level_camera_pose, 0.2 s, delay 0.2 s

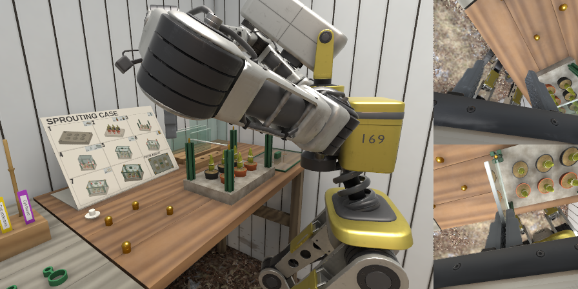R -31 76 732, 0 100 1, 61 0 79, 3. L -99 95 515, 0 100 0, -13 0 99, 64. Base. Camera 1156, -1 25 97, 100 2 0
R492519433500600501561500579003 L475524379500600500487500599064 B500500500

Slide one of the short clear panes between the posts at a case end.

R492521433500600501561500579000
